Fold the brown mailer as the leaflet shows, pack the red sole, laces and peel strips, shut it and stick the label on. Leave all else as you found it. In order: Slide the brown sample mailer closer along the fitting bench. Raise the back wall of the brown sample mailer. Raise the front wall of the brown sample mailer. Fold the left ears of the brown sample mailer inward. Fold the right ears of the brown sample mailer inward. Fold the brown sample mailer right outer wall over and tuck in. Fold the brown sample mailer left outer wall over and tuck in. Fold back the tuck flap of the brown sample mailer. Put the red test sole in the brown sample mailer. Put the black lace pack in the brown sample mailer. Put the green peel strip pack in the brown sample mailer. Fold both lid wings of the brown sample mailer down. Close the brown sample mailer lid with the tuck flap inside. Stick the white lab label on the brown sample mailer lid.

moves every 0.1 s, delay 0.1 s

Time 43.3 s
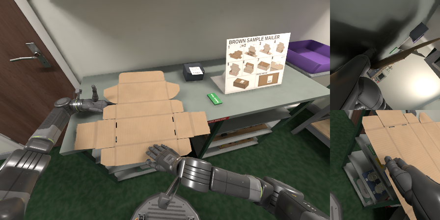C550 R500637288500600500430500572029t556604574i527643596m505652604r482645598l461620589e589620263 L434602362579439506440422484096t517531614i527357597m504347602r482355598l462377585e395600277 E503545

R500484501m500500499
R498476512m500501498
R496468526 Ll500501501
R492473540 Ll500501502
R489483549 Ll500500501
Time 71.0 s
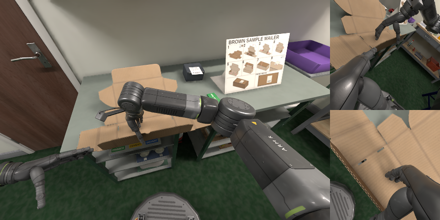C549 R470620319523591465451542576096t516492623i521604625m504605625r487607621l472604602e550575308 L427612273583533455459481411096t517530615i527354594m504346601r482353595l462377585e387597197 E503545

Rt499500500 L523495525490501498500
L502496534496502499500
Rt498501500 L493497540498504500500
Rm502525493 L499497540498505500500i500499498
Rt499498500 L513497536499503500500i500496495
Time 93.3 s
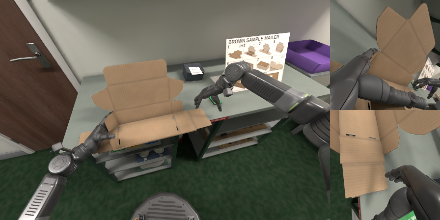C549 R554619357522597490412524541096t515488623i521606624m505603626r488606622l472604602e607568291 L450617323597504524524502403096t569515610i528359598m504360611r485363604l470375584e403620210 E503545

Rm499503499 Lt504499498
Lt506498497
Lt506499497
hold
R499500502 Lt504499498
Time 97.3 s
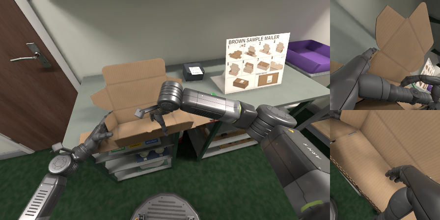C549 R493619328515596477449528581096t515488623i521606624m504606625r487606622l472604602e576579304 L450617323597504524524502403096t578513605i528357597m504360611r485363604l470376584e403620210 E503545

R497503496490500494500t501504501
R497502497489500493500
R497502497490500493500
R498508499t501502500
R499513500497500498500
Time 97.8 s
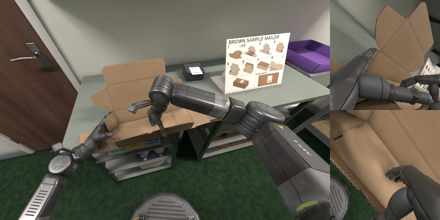C549 R492620325524590462452545576096t515490623i521606624m504606625r487606622l472604602e569577306 L450617323597504524524502403096t578513605i528357597m504360611r485363604l470376584e403620210 E503545

R500512500
hold
Rm501504501
hold
Rm501505501
Rm501506501 Lt484510505
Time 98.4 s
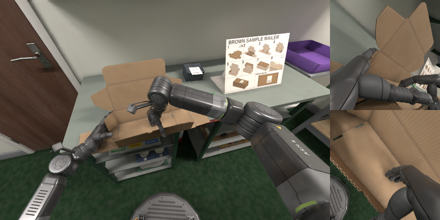C549 R492621326523590464452543576096t516490623i521606624m503603625r487606622l472604602e568578306 L450617323597503524524502403096t578513605i528357597m504360611r485363604l470376584e403620211 E503545

Rt499502500m501507501 Lt482517501
Rt499499501i500502500m501501502r500499500l500499500 Lt482518500
Rt499501501i500499500m501498501r500493500l500495503 Lt481513501
Rt500506502i500496501m501496500 Lt476506505
Rl500497502 Lt478504505
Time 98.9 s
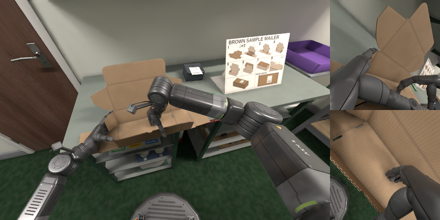C549 R492621326523590464452543576096t515487622i521606624m503601625r488601622l472601604e568578306 L449616323597502524524500403096t560528608i528358597m504360611r485363604l470376584e402620211 E503545

Rt500505501i500499500m501498500 Lt480504503
R503511498t500505502i501494502m500495500r500495500l500496502 Lt486502504
Rt500503501i501495502r500494500l500495502
Rt500502501i501496502
Rt500502501m500499500
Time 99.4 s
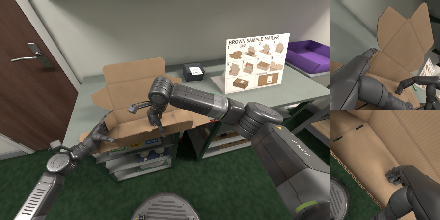C549 R492621327522591464451542577093t515491624i520605624m504595625r488595622l472595607e569578306 L449616323597503523523498403096t554528611i528358598m504360611r485363604l470376584e401619212 E503545

Rt500501500
Ri501497501
Rt500501500 L504508500t495504499
L504503500t498501500i500500501l500500499
L504499500t499500500i500500499
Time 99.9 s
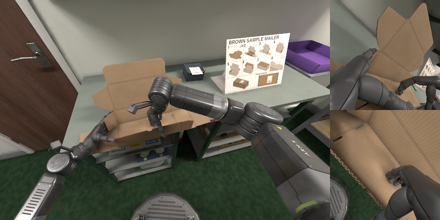C549 R492621326522591464451542577094t515491624i520604625m504595625r488594622l472594607e569578306 L449616323597503523523498403096t555529609i527358598m504360611r485363604l470376584e401619211 E503545

Rm500501500 L505498500503498497500t498500501m500499498r500499498l500499498
L507499500503497497500t498501500i501501500m500498497r500498497l499497496
L508500499502496498500t497503499m500497497r500497496
L509500499502496499500t486506499i499504505m500502499r501500498
L509501499t472509498i496510509m500502498r502501498l499498498
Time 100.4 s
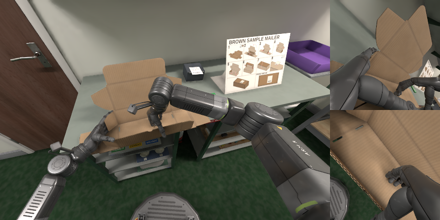C549 R492621326522591464451542577096t515489623i519604625m504595625r488594622l472594607e570578305 L450615322597501526526499403096t557530608i527357596m504358608r485361601l470376584e403619209 E503545

L509504499501497500500t461511493i495515513m500504498r502505501l500499499e508503495
Ri502498501 L509511499t464508493i495516512m500507499r501505502e512506494
L509518500t468504494i496516511m500507501r501505503e520511494
L508521502502499499500t477503495i497512506m500506501e526515495
Rt500498500i503504499m500511500r500513500l500510495 Lt480502496i498509505m500503501r500502501
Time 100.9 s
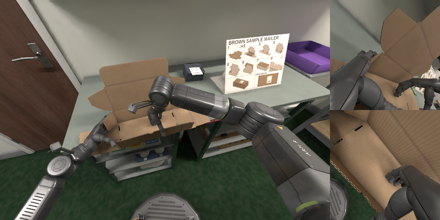C549 R492620327521592466451540577093t515491624i519601625m504596625r488594622l472594607e570578307 L450613323596502529529499404096t533539603i521372608m504367607r487367603l470375584e399617211 E503545

R501501504499500500500t500501501i502501500m500507500r500509500l500507497 L501501504500500500500m500502501r500501501l499499499
Rt500497499i503505498m500509500r500511499l500508496 Li499503502r500501501
Ri503506498m500509499 L501502504502499497500t486502496i499502501l499499498
R501502501i501504499m499510500r500507499 Lt489502496i500499500
R501502500499500499500t500501500i500503499m499511499r499508498 Lt489501496i501498499
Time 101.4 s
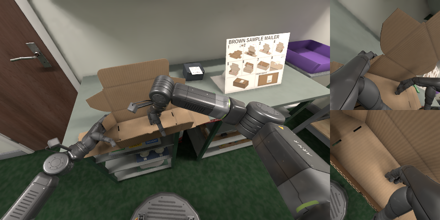C549 R491619327521592466451540578096t515487623i521604625m504600626r488603623l472603603e570577306 L450612322596506528528497404096t521538604i519376610m504369608r487369605l470376585e394613210 E503545

R501503501t500500501m499511499r499508498 Lt489501497i501497499l500499499
Rm500512498r500508498 Lt490501497i501498498l499498497
Rm500512498 Li501498498l499498498
Rm500513498r500507498 Lt490500497
Rm500513497r500507498 Lt490500498i502498499
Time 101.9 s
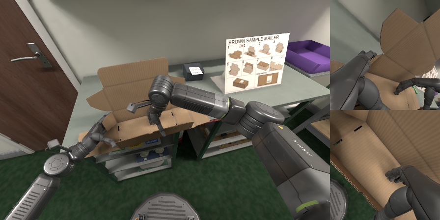C549 R491619327521592466451540578096t515487623i521606624m504603626r488606622l472603603e569577306 L450612323596505528528497404096t519538605i520372607m504369608r487369605l469376584e395614210 E503545

Rm500514497
Rr500507498
Rm500514497 Lt491500499
R501504504498499500500 L502506503
R501502507497497499500m500514497 L503504503t491499499
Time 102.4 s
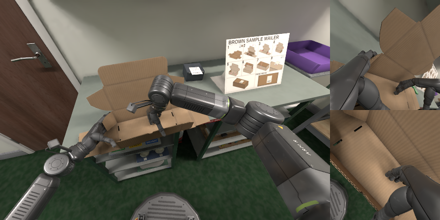C549 R491618327521592466451540577096t516488623i521606624m504605625r488608622l472603603e569577306 L450612323596505528528497404096t519538605i522370606m504369608r487369605l469375583e395614210 E503545

R500500509496496498500r499505497 L503503502
R500499509496495497500 L504502502i500501501
R501501507496496498500m500513498 L504502502
R502505505r500501500 L504502502
R502508503r501496502 Li500502502
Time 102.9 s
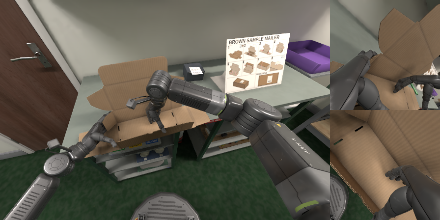C549 R491617329526589464448545573096t516487623i521606624m504607625r487612619l472603603e567575307 L450611322596504528529497404096t516537605i521369606m504369608r487369605l469375583e395613210 E503545

R502511502t499501500r501495502
R502512502499500499500r501495502
R503514502 Li501503502
R503516502t499505502 Li501503502
R503517501t499507502 Li502504502
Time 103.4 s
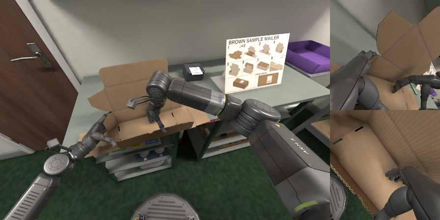C549 R491618330526590465447544573096t516483620i521606624m504605625r488607622l472603603e566576307 L450611323596504528529497404096t516537605i520369606m504369608r487369605l469375583e394613211 E503545

R503517501m500515497 Li502503502l501500500
Rt498508503m500516497 Lt493501498i502503502
Rt499508503
Rt498508503m500517497 Ll500501501
Rt499507502m500518497
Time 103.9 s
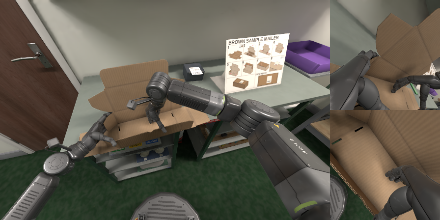C549 R491619330526590465447543573096t515480619i521606624m504604625r488607622l472603603e566576307 L450611323596505528528497404096t517537605i521370607m504369608r487369605l469375583e394613212 E503545

Rt499506502 L504505502502500499500
Rt499505502m501519496 L502504501500503500500
R504514500t499505503m501520496 L499503500497507501500
R504513500 L496504500497510502500
R504512501t498508504m500520496 L493504501499513502500l501500500
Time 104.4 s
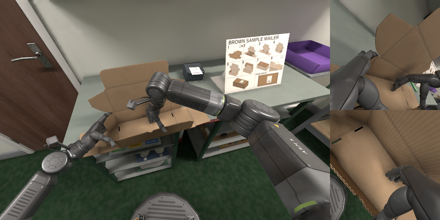C549 R491619330526590465448544573096t515475616i521606624m504605625r488607622l472603603e566576307 L450611322597507522523493403096t516537605i522370607m504369608r487369605l469376584e389610214 E503545

R504511501m500520496 L493505501501515502500
R503510501499500500500t496512505 L493502501502514501500t500501500l500499500
Rt496512506 L495506500505512503500t504500501i500503502
Rt496512505m500516496 L498511500508508504500t505500501
Rt496509503 L500510500507505503500t504499501
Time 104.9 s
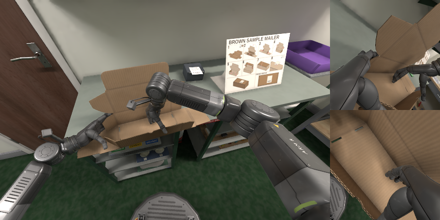C549 R491620329526590465448544573096t515480619i521606624m504608625r488607622l472603603e566577307 L446614321599512501501498400096t513537605i522370607m504369608r487369605l470376585e391613219 E503545

Li499503503
Rt497507502m499515496 Li498503503
hold
Rt498507502
Rt498507502m499514496 Li498504502
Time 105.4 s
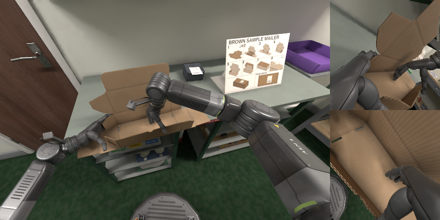C549 R491620329526589464448545573096t513484621i521606624m504609625r488607622l472603603e566576307 L446615321599513500500502400096t515536606i522369607m504369608r487369605l470376585e392614220 E503545

Rt499507503 L503501501499497500500
Rt499508503m499513497 L506501501499493498500
Rt499510503m499512497 L508501500498489497500i499504502
Rt500515505 L509501500499488496500
Rt500517505m499512497 L510502500499487496500
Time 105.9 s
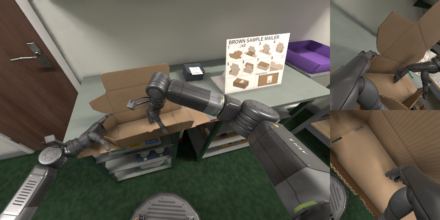C549 R491620329526589464448545573096t514481620i521606624m504609625r488607622l472603603e566576307 L448615321599510511511501401096t515536606i521371607m504369608r487369605l470376585e396616214 E503545

Rt500517505m499511497 L510502501500487495500
Rt501519505 L510502501500488494500l499499498
Rt501520505 L510502502500488494500l499498498
Rt501521506m499510498 L508505502500490495500i499502501
Rt501521505m499508498 L505509501
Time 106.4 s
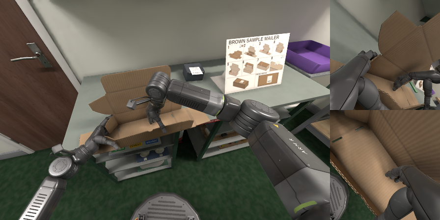C549 R491620330527589463448545572096t514489623i521606624m504609624r488607622l472603603e566576307 L452616322595501530530501405096t515536606i521371607m504369608r487369605l469375583e405620208 E503545

Rt501517504m499508499 L503511501
Rm499507499 Li499502502
Rt501515503m499506499
Rm500505500 Li498502502
Rm500504500 Ll500500501
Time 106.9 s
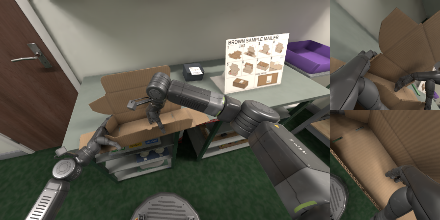C549 R491620330526590464447544573096t516492624i521606624m504610625r488607622l472603603e566577307 L452617322595504531531503405096t515536606i521369606m504369608r487369605l469374582e405620208 E503545

Rt500514503m500503500 Lt503499504
Rm499503500 Lt506490510
Rt499513503m499502500 Lt506489511
Rm499501500 Lt503489509
Lt503491506
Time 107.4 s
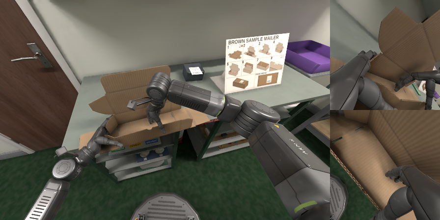C549 R491620330526590464447544573096t516488623i521606624m504610625r488607622l472603603e566577307 L452617322595504531531503405096t521526617i521369606m504369608r487369605l469375584e405620208 E503545

Rm499500500 Lt503488505
Lt499487504
Rm500499501 Lt497486504
hold
Rm500498501 Lt480496501
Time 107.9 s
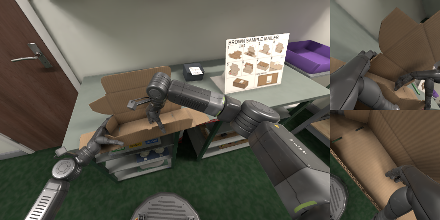C549 R491620330526590464447544573096t515489623i521606624m504609625r488607622l472603603e566577307 L452617322595504530530503405096t524521618i521369606m504369608r487369605l469375584e405620208 E503545

Lt480497501
Rm500497501
hold
Rm500496502
Rt499517504m500495502 Lt511504499
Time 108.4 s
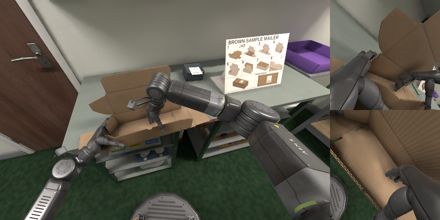C549 R491620330526590464447544573096t516488623i521606624m504609625r488607622l472603603e566577307 L452617322595504531531503405096t507522618i520369606m504369608r487369605l469375584e405620208 E503545

Lt512507497
Rt498517504m500494501 Lt512509496
Lt509507496
Rt498519504 Lt511502499
Lt511499500
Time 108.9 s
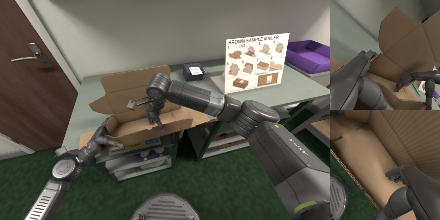C549 R491620330526589464448545573096t516487623i521606624m504604626r488607622l472603603e566577307 L452617322595504531531503405096t523531614i520369606m504369608r487369605l469375584e405620208 E503545

Rm500500501
hold
Rm500501500
Rm500502500
hold
Rm500503500
hold
Rt498515503m500504500
hold
Rm500505499
hold
Rt498514503m500506499
hold
Rt498513503
Rt498513503m500507499
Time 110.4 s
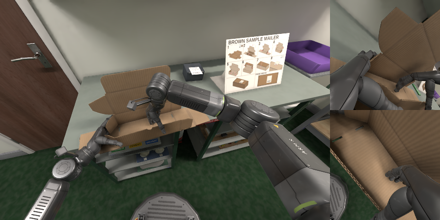C549 R491620330526589464448545573096t515488623i521606624m504604625r488607622l472603603e566577307 L452617322595504531531503405096t531529615i520369606m504369608r487369605l469375584e405620208 E503545

Rt498513503
Rm500508499 Lt494493504
Rt498513503 Lt491492505
hold
Rm500509499 Lt492493503
Lt491492503
Rt497512503m500510499 Lt492491503
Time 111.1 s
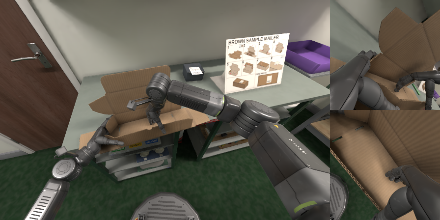C549 R491620330526589464448545573096t515489623i521606624m504604625r488607622l472603603e566577307 L452617322595504531531503405096t521523619i520369606m504369608r487369605l469375584e405620208 E503545

Lt501492503
Rt498511502
Rm500511498
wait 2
Rt499507502m500512498
Rt499506501m500513498
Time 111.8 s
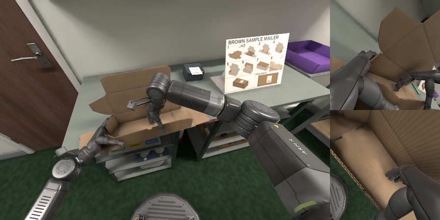C549 R491620330526590465448544573096t515491623i521606624m504603626r488607622l472603603e566577307 L452617322595504531531503405096t522523618i520369606m504369608r487369605l469375584e405620208 E503545

Rt499505501
Rt498505500m500514497
Rt498503500
Rt498501500m500515497
R502508502t499500500m500516497
hold
R502505501m500517496
R502502500
R502499500t499501500m500518496
R502496499t500499500
R502491497t501496500m500510498
R503486495m500503499
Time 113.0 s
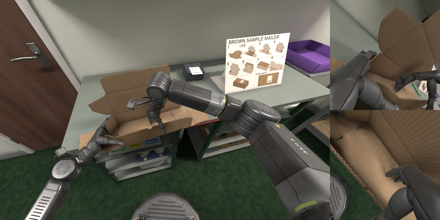C549 R492618328526589463448545573096t514490623i521606624m504621622r488607622l472603603e567576306 L452617322595504531531503405096t522522619i520368606m504369608r487369605l469375584e405620207 E503545

R503481494m500490503
R503481494m500487503
R503487496m500488503
hold
hold
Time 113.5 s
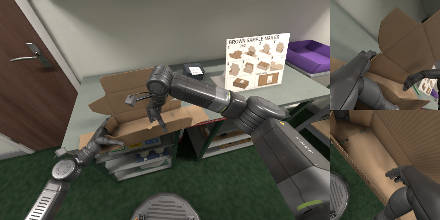C549 R493611325526589463448545572096t515488623i521606624m504607625r488607622l472603603e568573307 L452617322595504531531503405096t522522619i520368606m504369608r487369605l469375584e406620207 E503545

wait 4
R501501501
hold
hold
hold
Lt515506495
Lt514510493
Lt513511492
Lt510506495
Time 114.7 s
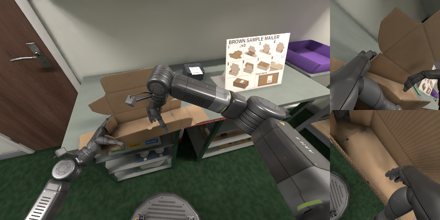C549 R493611325526589463448545572096t515488623i521606624m504607626r488607622l472603603e568573307 L452617322595504531531503405096t535532612i520369606m504369608r487369605l469375584e406620206 E503545

Lt506500499
Lt504496503
hold
hold
hold
